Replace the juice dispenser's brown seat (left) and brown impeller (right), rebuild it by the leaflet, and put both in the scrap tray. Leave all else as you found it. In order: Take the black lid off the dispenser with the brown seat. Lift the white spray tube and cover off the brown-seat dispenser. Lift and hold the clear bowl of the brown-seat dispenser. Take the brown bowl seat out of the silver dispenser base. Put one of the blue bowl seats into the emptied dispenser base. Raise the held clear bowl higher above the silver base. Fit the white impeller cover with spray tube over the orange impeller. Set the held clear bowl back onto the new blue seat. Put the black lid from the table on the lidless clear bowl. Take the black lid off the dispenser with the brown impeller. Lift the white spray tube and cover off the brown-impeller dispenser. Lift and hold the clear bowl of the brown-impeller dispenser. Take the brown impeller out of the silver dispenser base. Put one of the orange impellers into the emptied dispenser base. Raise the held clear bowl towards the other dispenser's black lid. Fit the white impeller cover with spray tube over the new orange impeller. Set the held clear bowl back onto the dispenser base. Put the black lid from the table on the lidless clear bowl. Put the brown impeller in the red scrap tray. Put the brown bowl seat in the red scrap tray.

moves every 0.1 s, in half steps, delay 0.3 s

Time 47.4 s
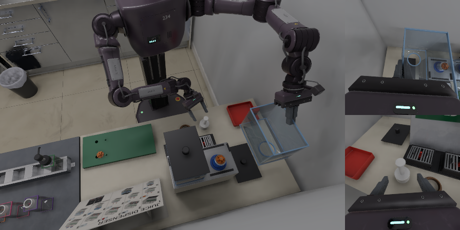C563 R537751374546566440421500438080e434685372 L606665324515579440403501476003e593624439

R511526486
R505514493
hold
hold
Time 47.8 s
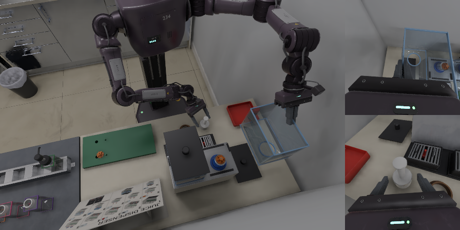C563 R541758370547565441422500438080e437687375 L606665324515579440403501476003e593624439

hold
hold
hold
hold
hold
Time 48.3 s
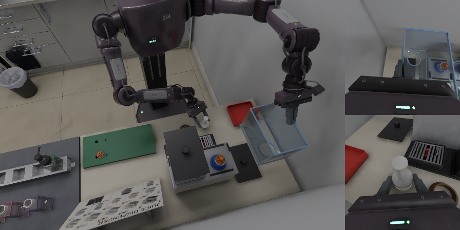C563 R541760369547566441422500438057e437687375 L607665324515579440403501476003e593624439

R496496499
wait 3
R495476503
R496454499
R499432485500502500500
R500416471500504500500e476502495
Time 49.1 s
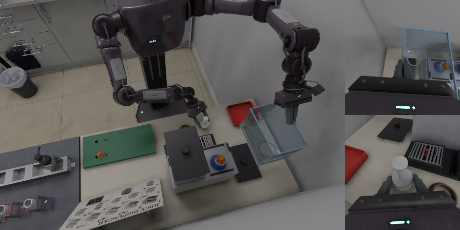C563 R541759369547566441422500438057e436687374 L606665324515579440403501476003e593624439

R501410455500510500500
R501412443500516500500
R503414435498520500500
R503416433498522500500
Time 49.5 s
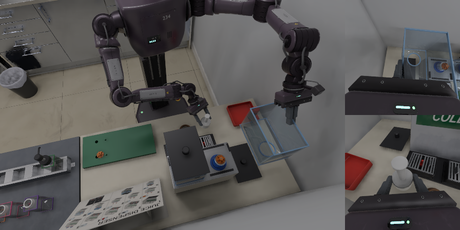C563 R541743364546566440420500439057e431686373 L606665324515579440403501476003e593624439

R503416433500524500500
R502416431500524500500
R502416431498524500500
R502416431498526498500
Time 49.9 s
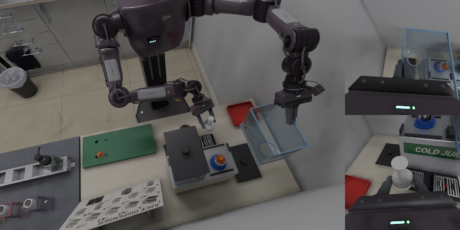C563 R543724349536566434412500453057e434687374 L607665324515579440403501476003e593624439

R500416429498526500500
R500420427500526500500
R503424425500524500500
R503430423498522500500
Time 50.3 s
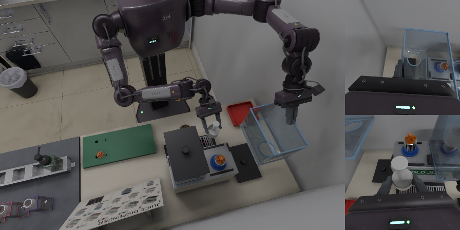C563 R544704331520566427404500473057e443684374 L606665324515579440403501476003e593624439

R502448417498520500500
R501472414498518500500
R502496431498512498500
R499512453
